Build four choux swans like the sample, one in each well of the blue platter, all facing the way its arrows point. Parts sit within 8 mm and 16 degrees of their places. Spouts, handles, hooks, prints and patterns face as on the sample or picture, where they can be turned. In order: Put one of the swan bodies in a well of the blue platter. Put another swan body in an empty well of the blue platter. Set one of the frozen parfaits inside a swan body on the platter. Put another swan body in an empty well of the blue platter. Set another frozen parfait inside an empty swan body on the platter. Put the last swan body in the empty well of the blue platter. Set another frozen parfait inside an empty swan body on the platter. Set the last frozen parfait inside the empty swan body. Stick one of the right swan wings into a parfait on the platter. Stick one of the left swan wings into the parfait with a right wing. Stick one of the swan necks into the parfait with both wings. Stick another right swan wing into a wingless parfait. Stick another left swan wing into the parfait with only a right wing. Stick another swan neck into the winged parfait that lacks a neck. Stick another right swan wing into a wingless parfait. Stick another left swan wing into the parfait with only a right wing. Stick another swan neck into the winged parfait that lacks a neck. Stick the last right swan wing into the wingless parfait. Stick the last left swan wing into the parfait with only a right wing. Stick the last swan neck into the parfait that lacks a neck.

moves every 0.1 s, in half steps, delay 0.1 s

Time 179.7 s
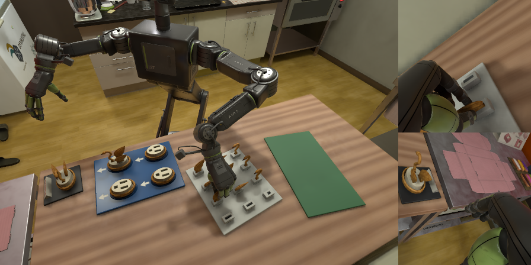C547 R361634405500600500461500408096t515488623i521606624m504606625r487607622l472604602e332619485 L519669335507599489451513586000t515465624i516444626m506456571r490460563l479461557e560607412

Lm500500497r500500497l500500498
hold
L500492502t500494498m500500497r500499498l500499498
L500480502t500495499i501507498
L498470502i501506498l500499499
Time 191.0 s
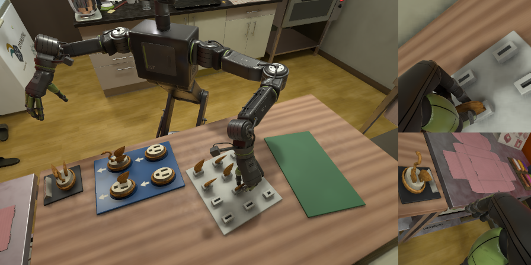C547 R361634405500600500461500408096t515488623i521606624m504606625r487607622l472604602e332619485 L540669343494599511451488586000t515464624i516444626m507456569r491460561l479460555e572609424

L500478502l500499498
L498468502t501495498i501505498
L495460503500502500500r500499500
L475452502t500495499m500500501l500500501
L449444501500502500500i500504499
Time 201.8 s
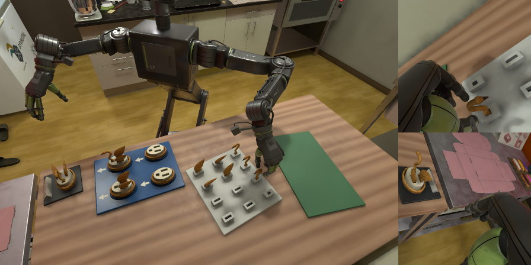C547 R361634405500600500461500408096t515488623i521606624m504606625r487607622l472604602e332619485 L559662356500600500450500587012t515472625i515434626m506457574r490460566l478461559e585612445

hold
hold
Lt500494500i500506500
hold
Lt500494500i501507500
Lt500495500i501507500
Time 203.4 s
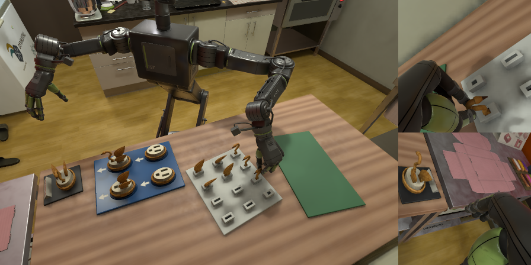C547 R361634405500600500461500408096t515488623i521606624m504606625r487607622l472604602e332619485 L559662356500600500450500587000t515463625i516445626m507457569r491460561l479460555e585612445

L500486502t501491497i501509497m500500497r499499498l500499498
L498472502t501492497i501508497
L493462503t501492498m500499499r499498500
L484456501500502500500r500499500
L454450496t501493498i501507498m500499501l500500501
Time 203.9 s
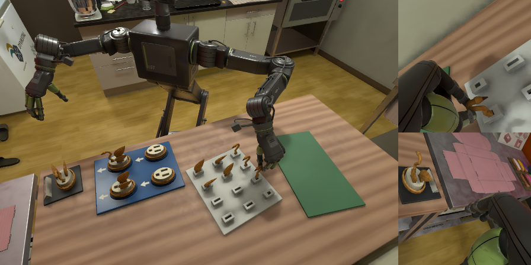C547 R361634405500600500461500408096t515488623i521606624m504606625r487607622l472604602e332619485 L559657356500600500450500587000t515464625i516446626m507456566r490459559l478459553e585612445

L422446494500502500500r500500501
L394450491500504498500e466464441
L378458488
L374462487500502500500m500501501
L370472488500504502500
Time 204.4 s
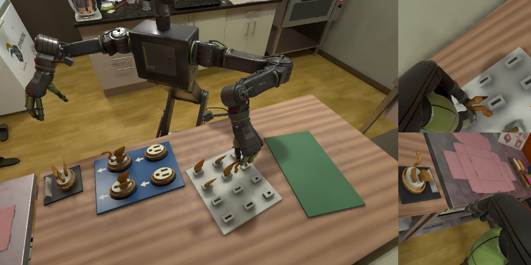C547 R361634405500600500461500408096t515488623i521606624m504606625r487607622l472604602e332620485 L534644353501600499452501588000t515463625i516445626m507456567r490459560l478459554e578605431

L370476488500504502500
L370480488500504500500
L368484488500504500500e409466432
L368486488500504502500e401468439
L370488488500504502500e396474446
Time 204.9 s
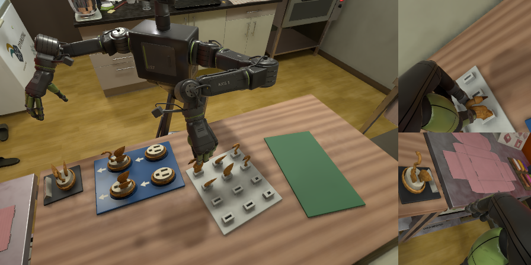C547 R361634405500600500461500408096t515488623i521606624m504606625r487607622l472604602e332619485 L498639350500600500456501590000t515463625i516445626m507456568r490459560l478459554e556596412

L370490486500504500500
L370492486500504500500
L370494488498504502500
L370496488498504502500e378494479
L372500487500504500500
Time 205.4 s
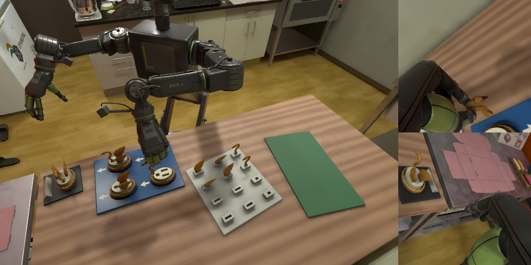C547 R361634405500600500461500408096t515488623i521606624m504606625r487607622l472604602e332619485 L462638346500600499459501591000t515463625i516445626m507456568r490459560l478459554e526592400

L376508487500504500500
L386522489498504502500
L416540493
L448552495498502502500
L478548496
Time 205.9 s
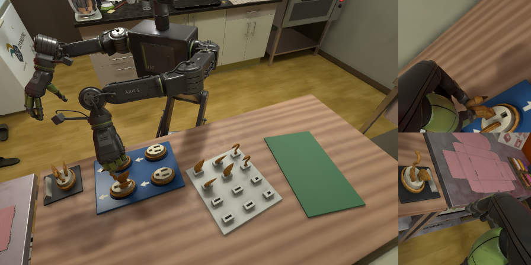C547 R361634405500600500461500408096t515488623i521606624m504606625r487607622l472604602e332619485 L432644343500600499461501592000t515463625i516445626m507456568r490459560l478459554e494596400

L496536499e490516500
L504518501
L502504502500502500500
L502498502
hold
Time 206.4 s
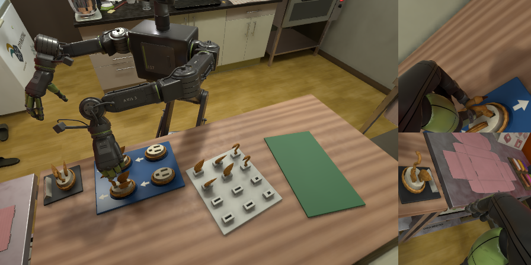C547 R361634405500600500461500408096t515488623i521606624m504606625r487607622l472604602e332619485 L430651343500600499462501593000t515463625i516445626m507456568r490459560l478459554e490600400

hold
hold
L506498501
L508498501
hold
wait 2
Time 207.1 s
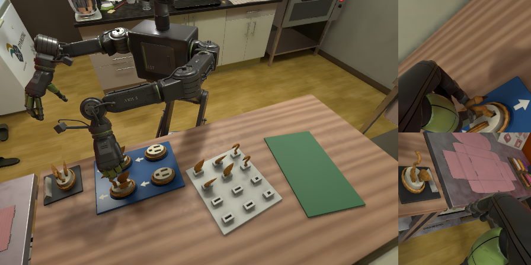C547 R361634405500600500461500408096t515488623i521606624m504606625r487607622l472604602e332619485 L431651343500600499462501593000t515463625i516445626m507456568r490459560l478459554e491600400

L504500501
L502504498498498502500
L502506498
L504506501
L504506503
L504504503
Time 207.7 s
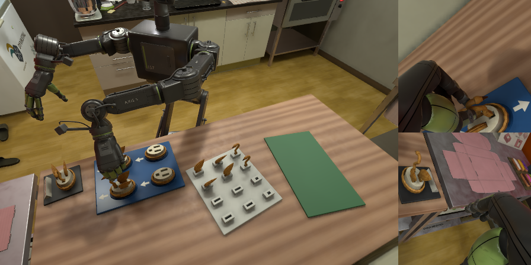C547 R361634405500600500461500408096t515488623i521606624m504606625r487607622l472604602e332620485 L431653342500600498461502592000t515463625i516445626m507456568r490459560l478459554e491600400

L502504502
L502504500
L504504501
L504502503
L504502503
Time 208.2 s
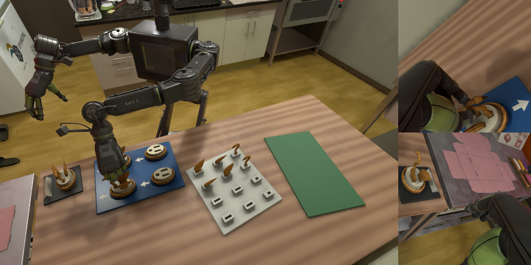C547 R361634405500600500461500408096t515488623i521606624m504606625r487607622l472604602e332619485 L431655342500600498461502592000t515463625i516445626m507456568r490459560l478459554e491602400

hold
L502500500
L502500500
L502500502
hold
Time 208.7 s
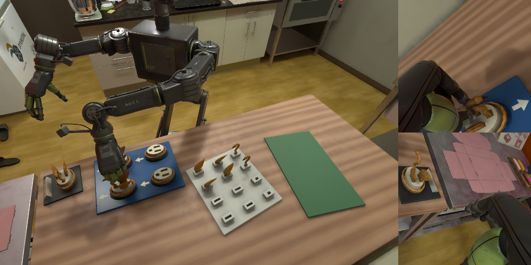C547 R361634405500600500461500408096t515488623i521606624m504606625r487607622l472604602e332619485 L431655342500600498461502592000t515463625i516445626m507456568r490459560l478459554e491602400

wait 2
L504500503
L504502503500500502500
hold
L502502500
L502502500
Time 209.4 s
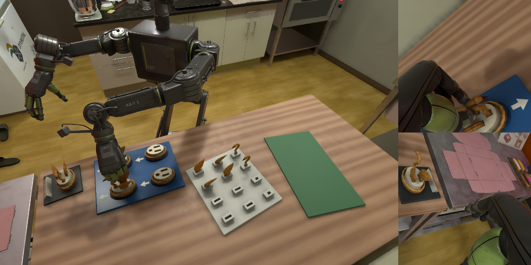C547 R361634405500600500461500408096t515488623i521606624m504606625r487607622l472604602e332620485 L431656342499600498461501592000t515463625i516445626m507456568r490459560l478459554e492602399

hold
hold
Lt501495499i501505499
L504496503t500499500i500502500
L504494503t500501500i500499500
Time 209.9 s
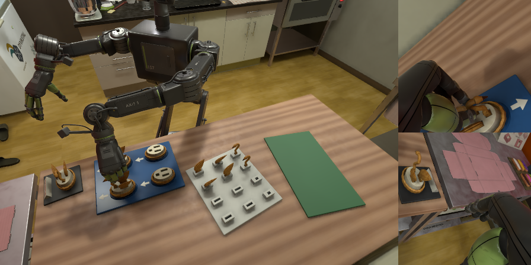C547 R361634405500600500461500408096t515488623i521606624m504606625r487607622l472604602e332620485 L431656342499600498461501592000t515464625i516444627m507456568r490459560l478459554e492602399

L502492502500498500500t500503500i499496500
L498482500500486500500t500504499i499493499
L496472499502474500500t500506499i498484500m500500503r500500502l501501502
L494468499502470498500t500503499i499492498m500500505r500501504l501502503
L494472497502472498500t501500500i500498499r500501505
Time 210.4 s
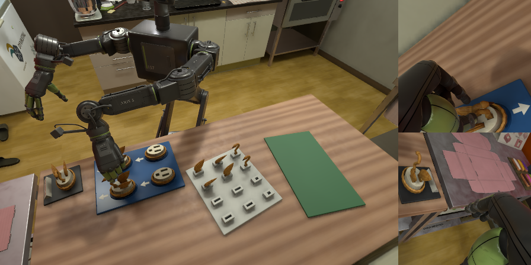C547 R361634405500600500461500408096t515488623i521606624m504606625r487607622l472604602e332619485 L430652342499600499450500587009t515470624i515435626m507457570r490459561l478460555e487602401

L496484499502482500500t500498500m499500502r500501503l500501502
Li500502500m499500502r500500502l500500502
Li500502500
Lr500500501
Lt500496500i500505500l500500501
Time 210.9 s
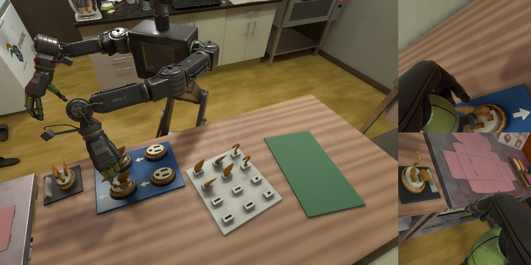C547 R361634405500600500461500408096t515488623i521606624m504606625r487607622l472604602e332619485 L429649341500600500441500581007t515469624i515437625m506457574r490460566l478461559e479601404

L498498502500500498500
L496500501500498498500t500496500i500505500
L498500500t500496500i500505500
L502500500t500496500i501505500
L504504503t500496500i501506500
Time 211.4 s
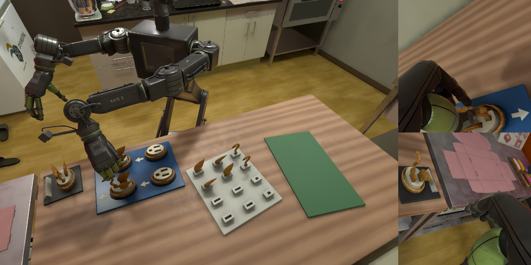C547 R361634405500600500461500408096t515488623i521606624m504606625r487607622l472604602e332619485 L428650341501600500440500580000t515463624i516444626m506457574r490460566l478461559e476602405

L504508503t500496500
L504510501t500496500
L504510503t501496499i501505498e496518497
L504508503t501495498i501507498m500500498r500500498l501499498e498518498
L506508503i501507498m500500497r500500497
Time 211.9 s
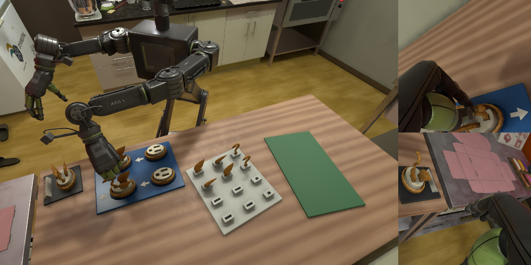C547 R361634405500600500461500408096t515488623i521606624m504606625r487607622l472604602e332619485 L428652341501600500440500580000t515459624i517449625m506457574r490460566l478461559e477604405

L506508501t500493498i501508497m500500497l501499498
L508510503502500500500i501508497m500500497r500499498l500500498
L508512503r500499498l500500498
L508512501
L506514501
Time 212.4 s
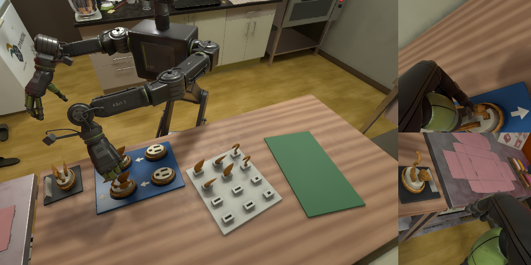C547 R361634405500600499461500408096t515488623i521606624m504606625r487607622l472604602e332619485 L429653341500600500440500580000t514458624i517450625m506456570r490459562l479460556e478605404

hold
hold
L504510503
hold
hold
L506486503t502494498i501507498
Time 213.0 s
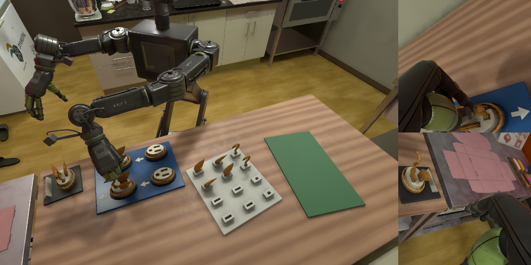C547 R361634405500600500461500408096t515488623i521606624m504606625r487607622l472604602e332619485 L429654341500600500440500580000t514459624i517450625m506457569r490459562l479460556e478606404

L515466505t502499499i500501499m500500501r500500501l500500501
L547462511498502500500t502507500i499490501m500500503r500500502l500500502
L582468519t502511500i498484501m500500505r500501503
L609476524498502500500i499488500m500500502r500501503l500500502e627480473
L623484527498504498500t500506500m500500502r500500502l500500502e635484484
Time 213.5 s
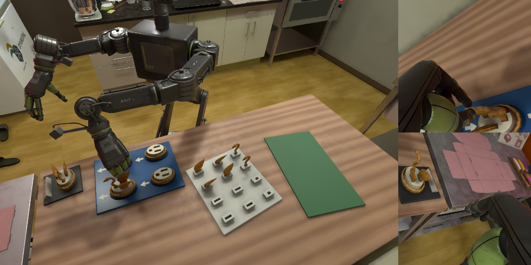C547 R361634405500600500461500408096t515488623i521606624m504606625r487607622l472604602e332619485 L438648343501600500441501581000t515464624i516442626m506457573r490459564l478460557e491602399

L629492528496504497500e635492494
L627496528496504497500r500500501e635494509
L627498528496504497500
L629500530499504496500
L629504528499504496500
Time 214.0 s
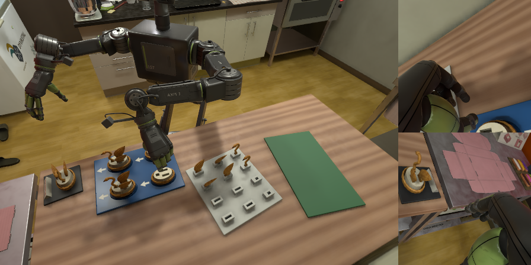C547 R361634405500600500461500408096t515488623i521606624m504606625r487607622l472604602e332619485 L471646349502600496444505583009t515470624i516436625m506457575r490460566l478460559e528599399

L627506528496504497500
L627512528496504497500e615512562
L625514527496504497500e607514571
L621518526496504497500e598522577
L617524526496504497500e588526583
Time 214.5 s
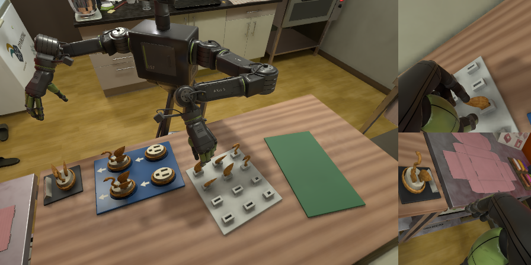C547 R361634405500600500461500408096t515488623i521606624m504606625r487607622l472604602e332619485 L506649356505600492448509585009t515470624i516436625m506457575r490460566l478460559e561603413

L600530522496504497500
L578534518498504498500
L545536512498502498500
L517534505
L502520502
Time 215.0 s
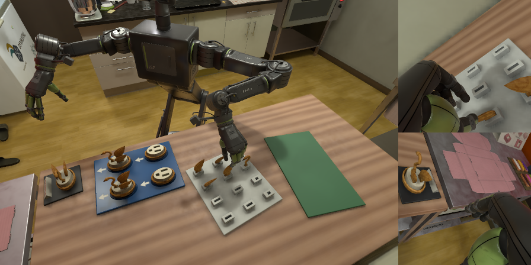C547 R361634405500600500461500408096t515488623i521606624m504606625r487607622l472604602e332620485 L530658361506599490451512586009t515470624i516436625m506457575r490460566l478460559e578610431

L500506502
hold
hold
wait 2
L498496502
L496496501
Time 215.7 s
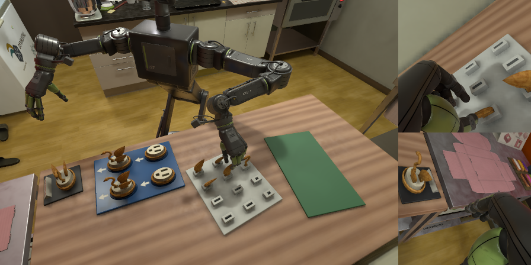C547 R361634405500600500461500408096t515488623i521606624m504606625r487607622l472604602e332620485 L530661361506599489451512586009t515470624i516436625m506457575r490460566l478460559e578610432

hold
L498498502
hold
hold
L502508502
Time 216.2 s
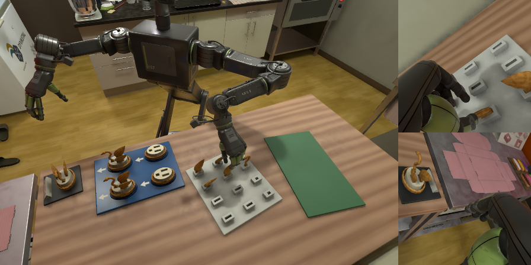C547 R361634405500600500461500408096t515488623i521606624m504606625r487607622l472604602e332620485 L530660361506599489451512586009t515470624i516436625m506457575r490460566l478460559e578610431

L504520503498502500500
L504532503
L500536502
L500528502
L500514500
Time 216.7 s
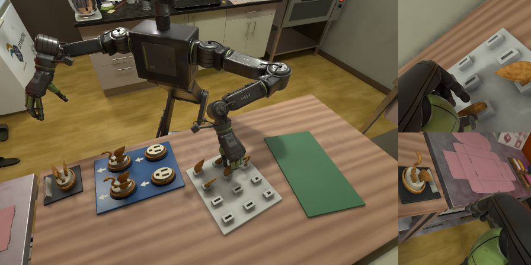C547 R361634405500600500461500408096t515488623i521606624m504606625r487607622l472604602e332620485 L530668361506599489452513587009t515470624i516436625m506457575r490460566l478460559e578612431

L500504502
hold
hold
L500498502
Lt500496500i500504500
hold
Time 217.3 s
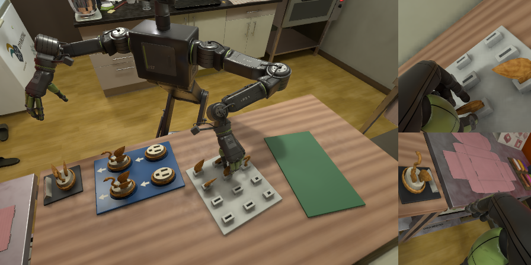C547 R361634405500600500461500408096t515488623i521606624m504606625r487607622l472604602e332620485 L530669361506599489452513587009t515470624i516436625m506457575r490460566l478460559e578612431

Lt500496500i500504500
Lt499497500i500504500
Lt499497500i500504500
Lt500497500i501504500
Lt501500500i500501500
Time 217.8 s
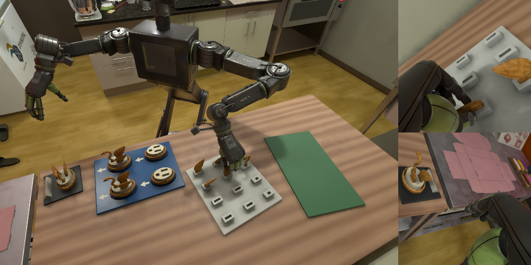C547 R361634405500600500461500408096t515488623i521606624m504606625r487607622l472604602e332620485 L530669361506599489452513587001t515465624i516442626m506457575r490460566l478460559e578612431

Lt501496498i501505498m500500498r500500498l501500499
Lt501493498i501507497m500500497r500500497l501500497
Lt500493498i501507498m500500497r500500497
Lm500500497r500500497l500500498
Lm500500497r500500497l500500498
Lm500500497r500500497l500500498
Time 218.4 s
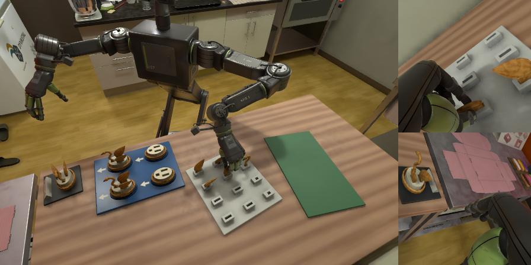C547 R361634405500600500461500408096t515488623i521606624m504606625r487607622l472604602e332620485 L530669361506599489452513586000t515464624i516443625m506456571r490460563l479460556e578612431

L500496502m500500497r500500497l500499498
L500486502t500495499i501506498m500500497r500499498l500499498
L500472502t500496499i500505498m500500497
L495462503m500500499r499498499
L487456504r499499500
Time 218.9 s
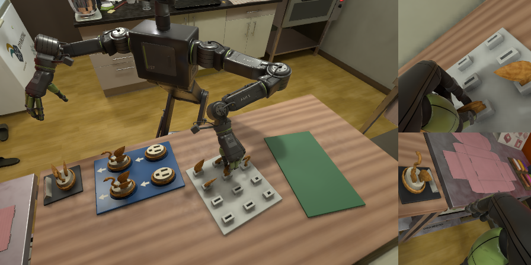C547 R361634405500600500461500408096t515488623i521606624m504606625r487607622l472604602e332620485 L530667361506599489452513587000t515465624i516443625m506456566r490459559l479459553e578612431

L460448505500502500500i501504499l500500501
L434442506500504500500m500500501r500500501e467474457
L411450510500506498500e454470443
L397462516498506498500e439474434
L392474521498506500500t501497499e433478435
